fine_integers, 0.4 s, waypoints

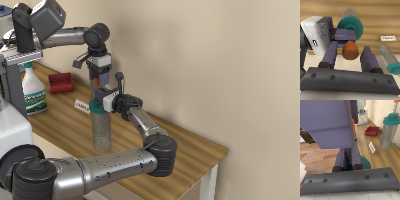R 508 214 256, -15 99 0, 99 15 0, 11. L 509 212 317, 0 0 -100, 0 100 0, 54. Base. Camera -242 -1008 1061, 55 67 -51, 78 -63 1
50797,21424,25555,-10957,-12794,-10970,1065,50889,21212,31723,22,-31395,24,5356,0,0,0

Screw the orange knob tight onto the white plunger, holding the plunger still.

50792,21421,25559,-10980,-12789,-10969,0,50824,21400,31676,15058,-27553,31,5356,26,-7,-3
